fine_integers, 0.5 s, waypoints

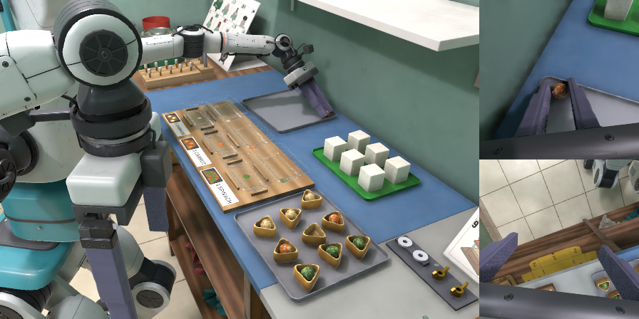R 342 -376 262, 0 0 -100, 0 100 0, 128. L 661 514 27, 60 -35 -72, -51 -86 0, 28. Base. Camera 485 -688 616, -8 83 -55, 100 8 -1
34225,-37558,26162,23,31414,-3,12800,66096,51438,2688,26461,-7234,10661,2824,0,0,0

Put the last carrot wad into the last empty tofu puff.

34218,-37567,26161,24,31413,0,12800,66096,51437,2689,26477,-7224,10673,2524,4,0,0
